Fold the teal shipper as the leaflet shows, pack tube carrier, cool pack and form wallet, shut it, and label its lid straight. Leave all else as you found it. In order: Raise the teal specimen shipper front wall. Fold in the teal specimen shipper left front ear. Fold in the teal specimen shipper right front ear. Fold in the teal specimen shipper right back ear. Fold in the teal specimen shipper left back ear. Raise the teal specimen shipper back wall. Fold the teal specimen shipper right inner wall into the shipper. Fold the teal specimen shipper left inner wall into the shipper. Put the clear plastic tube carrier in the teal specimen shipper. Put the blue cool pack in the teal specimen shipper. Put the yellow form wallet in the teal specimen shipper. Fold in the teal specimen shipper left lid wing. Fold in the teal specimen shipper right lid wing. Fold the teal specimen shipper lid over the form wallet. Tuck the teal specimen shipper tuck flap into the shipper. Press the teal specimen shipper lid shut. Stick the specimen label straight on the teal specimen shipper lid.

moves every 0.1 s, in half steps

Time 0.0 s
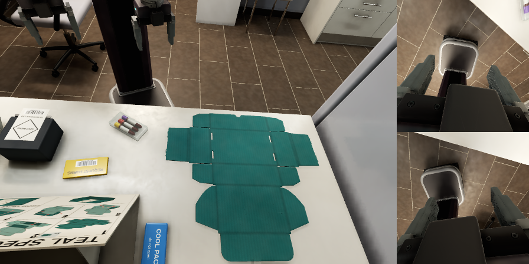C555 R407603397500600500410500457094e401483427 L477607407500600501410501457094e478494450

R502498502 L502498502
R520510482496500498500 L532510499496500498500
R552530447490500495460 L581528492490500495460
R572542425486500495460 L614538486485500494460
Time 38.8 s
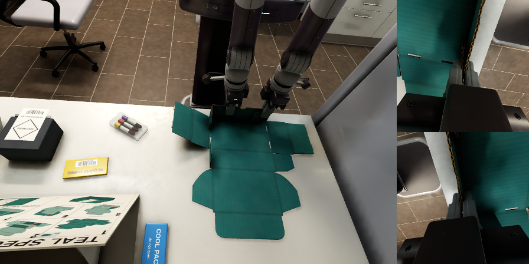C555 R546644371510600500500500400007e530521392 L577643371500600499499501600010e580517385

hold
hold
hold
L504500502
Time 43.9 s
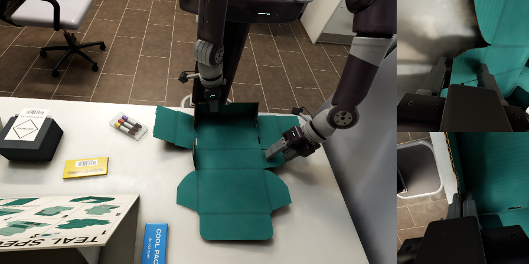C555 R532641371523597500501500400007e513520396 L578648329456589490410456500056e601540376

L484450502
L484448502
L482456502500500498500
L476466501501500494500
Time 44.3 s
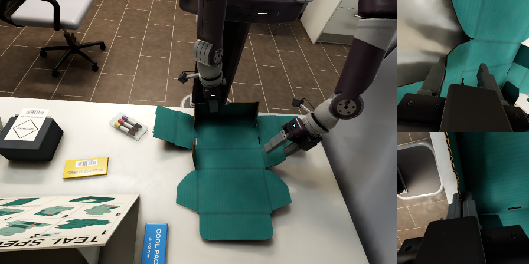C555 R532641371523597500500500400007e512520396 L575638329457589489410456500056e599531378

L470474503501500488494
R502502502500498504500 L463488504500500484500
R504504502499498508500 L458504502500500480500
R506506503501498510500 L454518501500500478500
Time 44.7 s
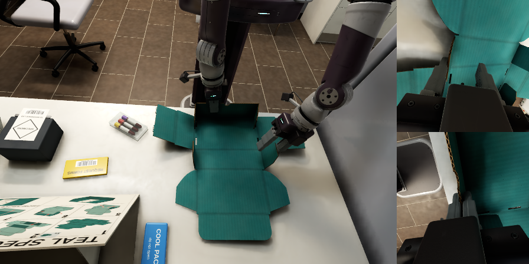C555 R532642371520598500500499400007e515520395 L568636330466593489406466500050e589527379

R506506503501498510500 L452528501500500478500
R506506503501498508500 L452536501500500478500
R506506503501498508500 L456542501498500478500
R504504500 L464540502498500484500
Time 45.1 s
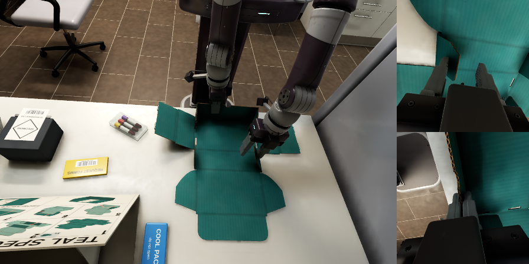C555 R533644372510599500500500400007e520519391 L557644329485598490401485501050e577533379

L474536501499498490500
L484532502501498494500
L492528503500500496500
L498516502
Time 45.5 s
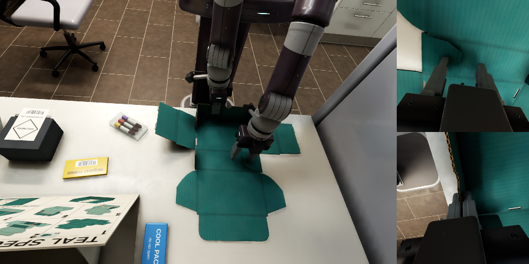C555 R533644371510599500501500400007e520520391 L553651329491599490400491500050e572541379

L502502502
L514478501
L530448501500500504500
L548430501
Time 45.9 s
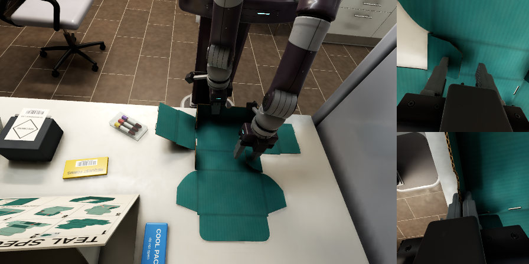C555 R533644371510599500501500400007e520520391 L555648329491599490400491500050e574536379

L558432504500504502500
L546450501502528500500
L530470499502556496507
L520480498502566496500
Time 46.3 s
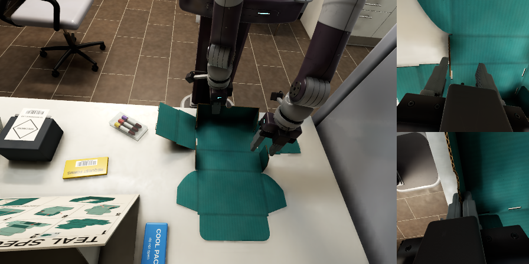C555 R533644371510599500501500400007e520520391 L565636329488599493403490522057e581527379

L518482498502568496507
L514486499500568496500
L512492501498568496507
L508496501496568496500
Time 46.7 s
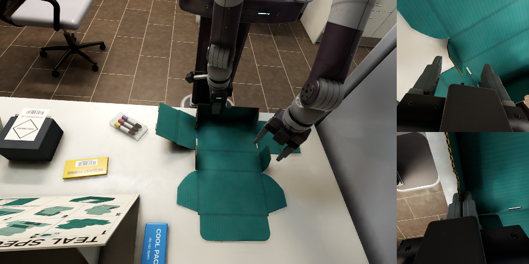C555 R533644371510599500501500400007e520520391 L568633329489599499427492568071e583527379

L506498499494568495507
L506500501494566495500
L506500503494566495507
L506500501492568495500
